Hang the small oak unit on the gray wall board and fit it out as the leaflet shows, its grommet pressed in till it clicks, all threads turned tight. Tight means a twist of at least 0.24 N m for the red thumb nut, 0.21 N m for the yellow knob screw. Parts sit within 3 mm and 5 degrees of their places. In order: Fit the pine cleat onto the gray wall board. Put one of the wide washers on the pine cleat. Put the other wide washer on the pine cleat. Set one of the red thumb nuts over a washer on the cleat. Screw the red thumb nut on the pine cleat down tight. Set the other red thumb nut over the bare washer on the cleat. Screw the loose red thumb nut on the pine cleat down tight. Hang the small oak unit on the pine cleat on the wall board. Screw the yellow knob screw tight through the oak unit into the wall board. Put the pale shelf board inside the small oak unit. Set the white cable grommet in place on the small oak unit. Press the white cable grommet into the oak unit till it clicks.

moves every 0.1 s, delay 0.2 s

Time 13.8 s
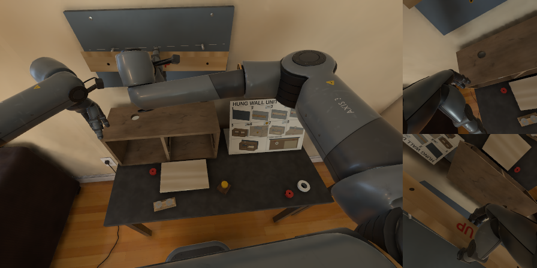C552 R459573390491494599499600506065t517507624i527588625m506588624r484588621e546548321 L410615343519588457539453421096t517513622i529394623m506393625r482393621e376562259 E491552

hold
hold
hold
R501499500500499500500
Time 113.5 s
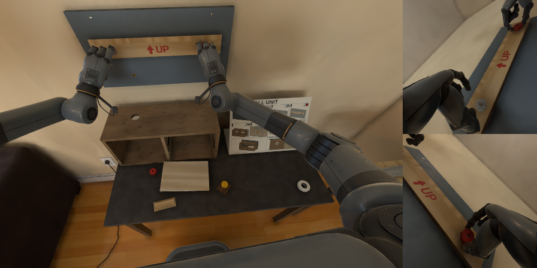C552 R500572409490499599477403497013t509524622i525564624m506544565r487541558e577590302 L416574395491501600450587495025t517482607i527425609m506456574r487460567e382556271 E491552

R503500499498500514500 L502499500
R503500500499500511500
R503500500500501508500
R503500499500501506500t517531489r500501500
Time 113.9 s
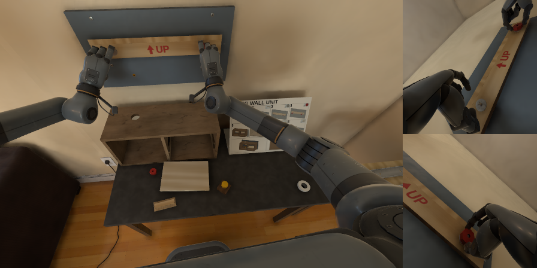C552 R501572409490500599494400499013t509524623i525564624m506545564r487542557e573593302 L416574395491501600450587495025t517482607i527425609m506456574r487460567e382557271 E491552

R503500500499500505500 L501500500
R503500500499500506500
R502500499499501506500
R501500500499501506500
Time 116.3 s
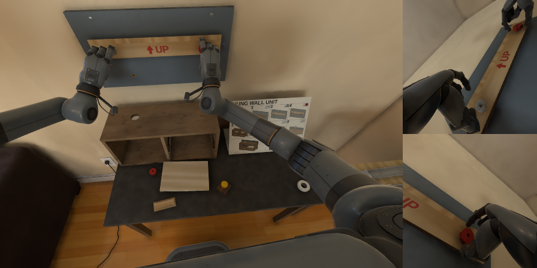C552 R501572409490499600508400500030t516514623i526577625m506544569r487542561e569595302 L416574395491501600450587495025t517482607i527425609m506456574r487460567e382556271 E491552

Rr500499504
Rm500500502
hold
hold
R502499480
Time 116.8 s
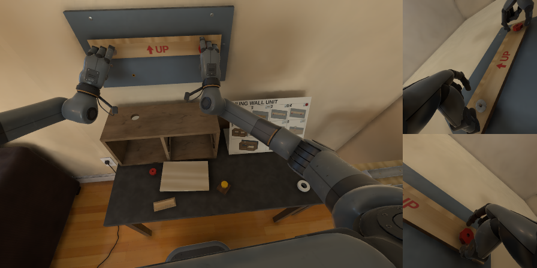C552 R501572409490499600508400500028t516515623i526577625m506544575r487540566e569595302 L416574395491501600450587495025t517482607i527425609m506456574r487460567e382556271 E491552

R504499464
R504499473
R502499490 L501499499
R500500500
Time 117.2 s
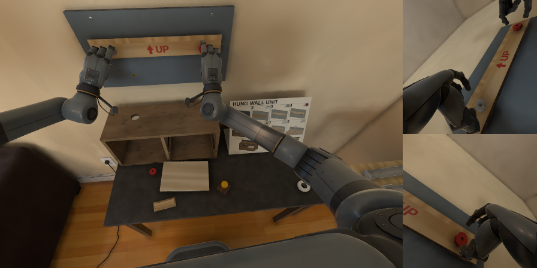C552 R502572399490499600508400500028t517515623i526577625m506544575r487540566e574599297 L416574395492501600450586495025t517482607i527425609m506456574r487460567e382557272 E491552

hold
hold
hold
R501499498
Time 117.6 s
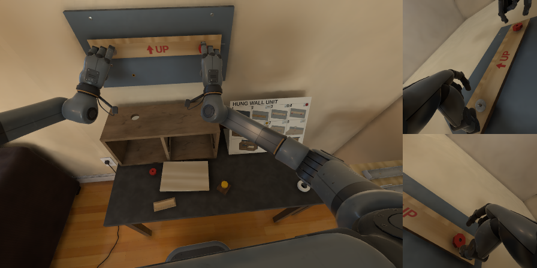C552 R502573399490499600508400500028t517515623i526577625m506544575r487540566e575599296 L416574395491501600450587495025t517482607i527425609m506456574r487460567e382557271 E491552

R501499499
hold
hold
hold
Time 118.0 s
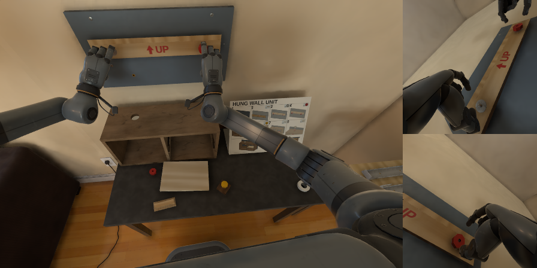C552 R502572399490499600508400500028t517515623i526577625m506544575r487540566e575599296 L416574395491501600450587495025t517482607i527425609m506456574r487460567e382557271 E491552

hold
Lt500501501i500499501
Lt500505508i500493509
Lt500515514i502481515
Lt500525514i502476513
Lt500524507i501481506
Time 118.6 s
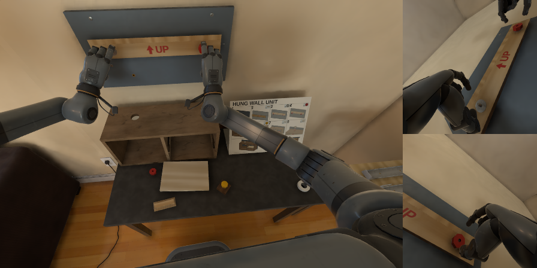C552 R502572399490499600508400500028t517515623i526577625m506544575r487540566e575599296 L416574395491501600450587495035t517488615i527417619m506456574r487460567e382557271 E491552

hold
Lt500507498i500495499
hold
Lt500502500
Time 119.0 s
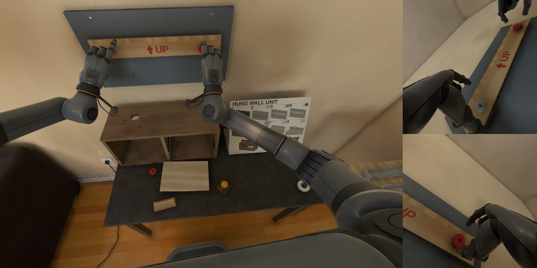C552 R502572399490499600508400500028t517515623i526577625m506544575r487540566e575599296 L416574395491501600450587495068t517511622i529397625m506456574r487460567e382557272 E491552

hold
hold
L505515480496495490500t500491502i500502501
L510530461492490480500t500485502i499507501
L511536452491487477500i499511501
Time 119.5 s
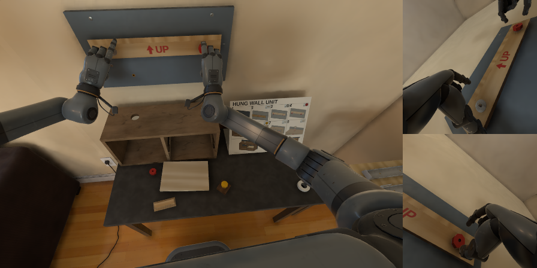C552 R502572399490499600508400500028t517515623i526577625m506544575r487540566e575599296 L417577392489504599455589492069t517512622i529395624m506456575r487460567e381558269 E491552

L510534452491487477500t500488500i499512500e493520478
L510536454490487477500t500490500i499512500e497520483
L510537456490487477500t500488500i499512500e500522486
L509538457490486478500t500493500i499513500e502525487
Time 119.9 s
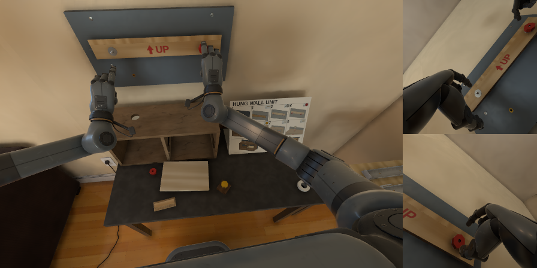C552 R502572399490499600508400500028t517515623i526577625m506544575r487540566e575599296 L421593371475525594492596472045t517495624i528409625m506456575r487460567e377567259 E491552

L507537458490486478500t500494500i499506500e504526488
L506538459489486479500i499505500e505525488
L506541461487486479500t500499500i500503500e506525488
L505542464486486479500t500499500e508525489
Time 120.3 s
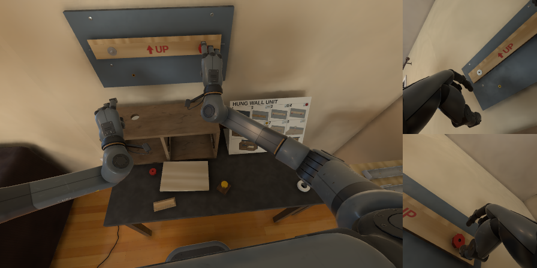C552 R502572399490499600508400500028t517515623i526577625m506544575r487540566e575599296 L424610352470549582530587460031t517486624i527420625m506456575r487460567e378577253 E491552

L505543467486486480500t500501500i500502500e508524489
L506545473484488481500t500495499i499506499m500500499r500500499e509522490
L508548478483490481500t500499500i500502500m500500501r500501500e509519492
L510550484482492480500i500499500r500500501e509517494
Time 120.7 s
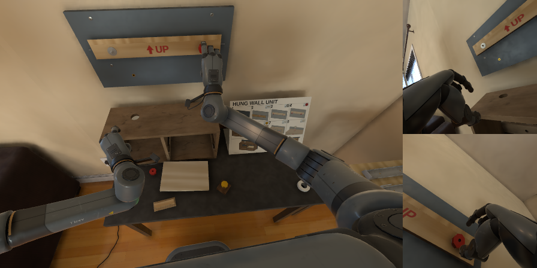C552 R502572399490499600508400500028t517515623i526577625m506544575r487540566e575599296 L426630338474574562561562452029t517485624i526424625m506456574r487460567e381587248 E491552

L511552490481494481500m500500501r500500501e509516497
L512553495481496481500e510514500
L512553498481497481500e510512502
L511550502483497484500e511512505
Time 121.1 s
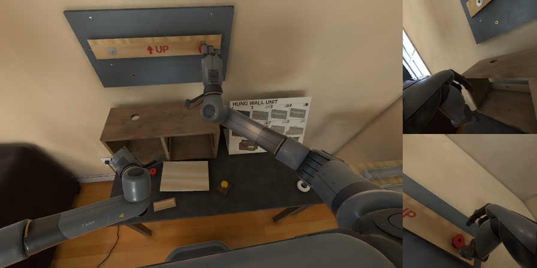C552 R502572399490499600508400500028t517515623i526577625m506544575r487540566e575599296 L431653332494593537580527446028t517485624i526423625m506456575r487460567e385594246 E491552

L508547506486498487500e513512508
L504542512491499491500e514511510
L501538516496500495500e515511512
L499535519498500498500e517511514
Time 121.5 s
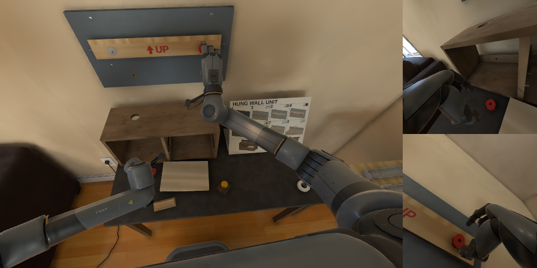C552 R502572399490499600508400500028t517515623i526577625m506544575r487540566e575599296 L436675334512598517584499446028t517485624i526423625m506456575r487460567e391600250 E491552

L498530519e517510514
L499517513
L499505504
hold
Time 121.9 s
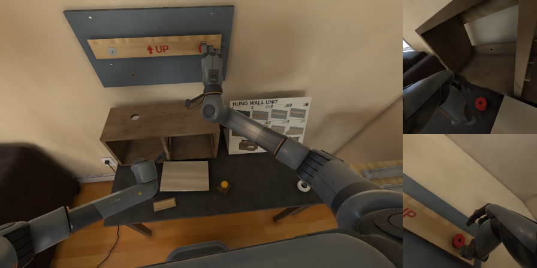C552 R502572399490499600508400500028t517515623i526577625m506544575r487540566e575599296 L435687341514598515584496446028t517485624i526423625m506456575r487460567e398603255 E491552

hold
hold
hold
hold
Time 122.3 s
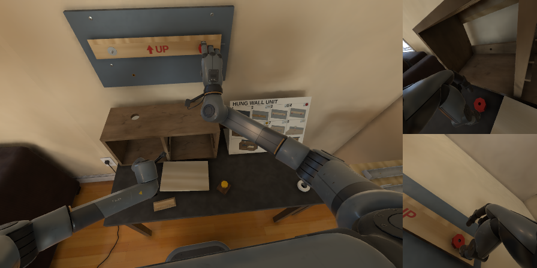C552 R502572399490499600508400500028t517515623i526577625m506544575r487540566e575599296 L435687341514598515584496446028t517485624i526423625m506456575r487460567e398603255 E491552

L500500500
hold
L500501500
L500509502500501500500
L501518505500502501500
L501519505
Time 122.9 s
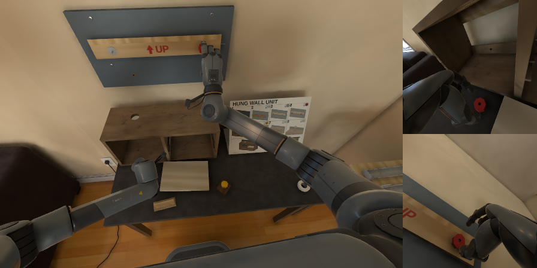C552 R502572399490499600508400500028t517515623i526577625m506544575r487540566e575599296 L435689341514598515584496445028t517485624i526423625m506456575r487460567e399604255 E491552

L501516503
L500514500
L500513499
L500508499
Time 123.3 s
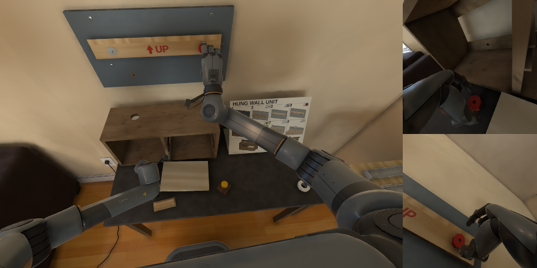C552 R502572399490499600508400500028t517515623i526577625m506544575r487540566e575599296 L435697343513598515583497444028t517485624i526423625m506456575r487460567e403607257 E491552

L500502500
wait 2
Lt500494500i499505500
hold
Lt500494500
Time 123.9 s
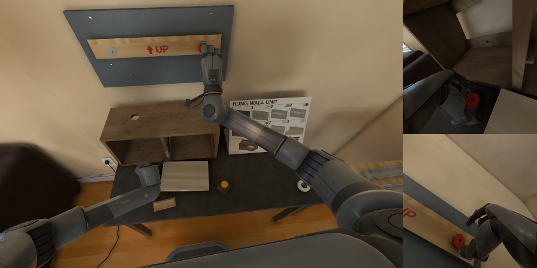C552 R502572399490499600508400500028t517515623i526577625m506544575r487540566e575599296 L435699343513598515583497444028t517485624i526423625m506456575r487460567e404607257 E491552

Lt500495500i499505500
Lt500496500i500505500
Lt500495500
Lt500499500i500501500
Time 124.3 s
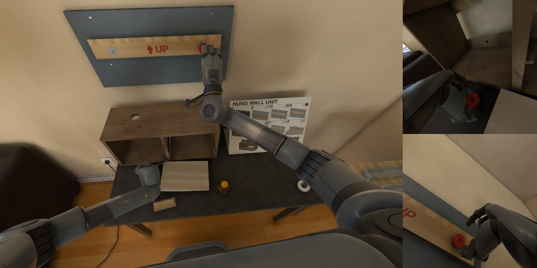C552 R502572399490499600508400500028t517515623i526577625m506544575r487540566e575599296 L436699343513598515583497444018t517478624i526430625m506456575r487460567e404607257 E491552

Lt501494499i500506499m500500499r500500499
Lt501488497i499512497m500500497r500500497
Lt502484496i499516495
Lm500500497r500500497
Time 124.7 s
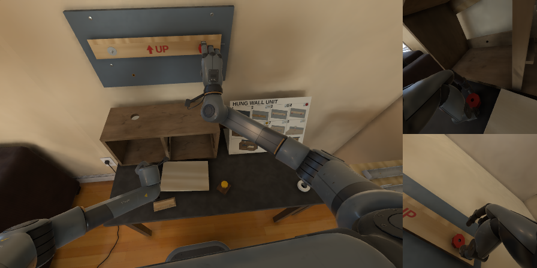C552 R502572399490499600508400500028t517515623i526577625m506544575r487540566e575599296 L435699343513598515583497444016t517476624i525431625m506456575r487460567e404607257 E491552

Lt503484496i499517495m500500497r500500497
L500497500m500500497r500500497
L500491500m500500497r500500497e495495501
L500489500m500500497r500500497e493494501
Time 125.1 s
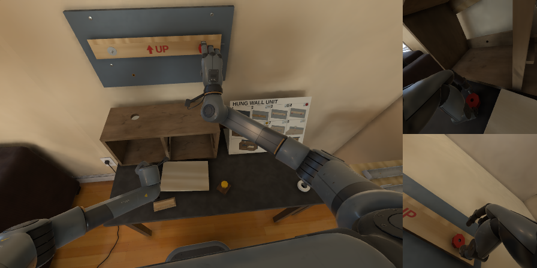C552 R502572399490499600508400500028t517515623i526577625m506544575r487540566e575599296 L435699343513598515583497444015t516475624i525432625m506456571r487460563e404607257 E491552

L500493500
Lm500500497r500499497
hold
Lm500500497
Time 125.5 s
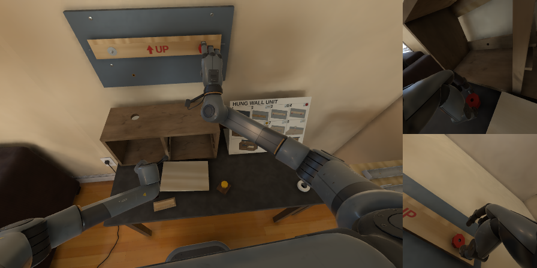C552 R502572399490499600508400500028t517515623i526577625m506544575r487540566e575599296 L436695343513598515583497444014t516475623i525432625m506456567r487460559e402606257 E491552

L501489495r500499499
L502467484
L502452477m500499499r500499499e473484484
L502449478499502502500e475482488
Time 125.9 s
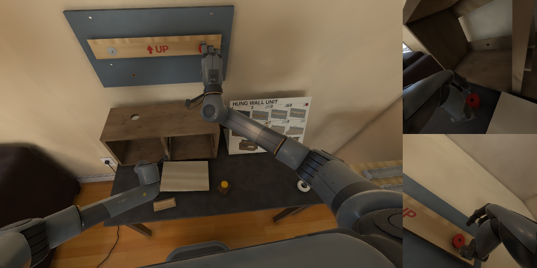C552 R502572399490499600508400500028t517515623i526577625m506544575r487540566e575599296 L436691341513598515583497444014t516475623i525432625m506456564r487458557e398604254 E491552

L502452483498505506500e480483494
L501458490497510511500e486483502
L499461497496514515500e489482509
L498465502494517518500
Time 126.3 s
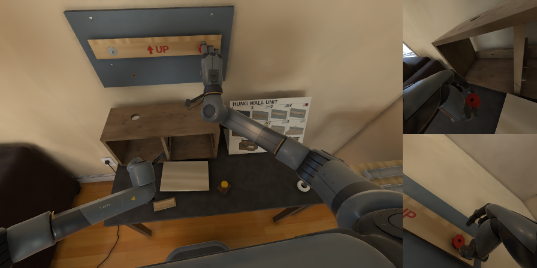C552 R502572399490499600508400500028t517515623i526577625m506544575r487540566e575598296 L436670332508599513580501440015t516475623i525432625m506455564r486458557e389596251 E491552

L497467504494518519500
L497468504494519519500
L497468505494519520500
L498468507495519520500e495479516
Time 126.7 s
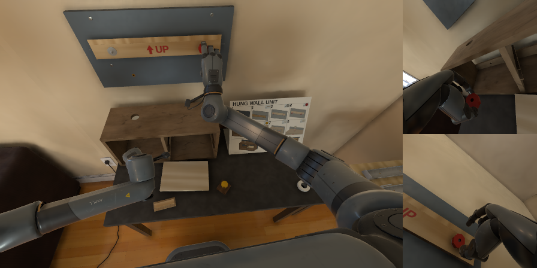C552 R502572399490499600508400500028t517515623i526577625m506544575r487540566e575599296 L434655333484598507559515421015t516475623i525432625m506455564r486458557e386589257 E491552

L497469508495519519500e495477515
L497469509494519520500
L496469511494519520500
L497470512494519519500
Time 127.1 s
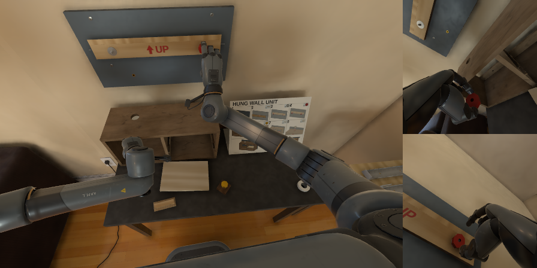C552 R502572399490499600508400500028t517515623i526577625m506544575r487540566e575599296 L432641336457590508528522406015t516475623i525432625m506455564r486458557e384580263 E491552

L496470513495518519500t505484496r500499500
L496470514495518520500
L495470516495519520500e496474507
L496472516494519519500e496474505
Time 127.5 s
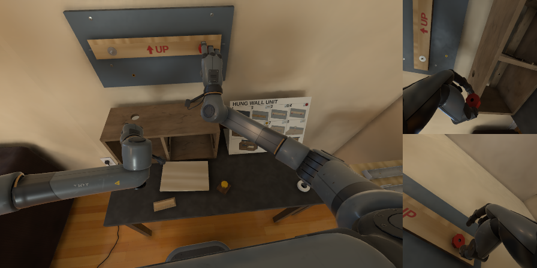C552 R502572399490499600508400500028t517515623i526577625m506544575r487540566e575599296 L429627342435574517494517402015t516475624i525432625m506455564r486457557e382570267 E491552

L496472515494518519500e495474502
L495473514495519520500
L494474514494519520500
L494475514494519519500
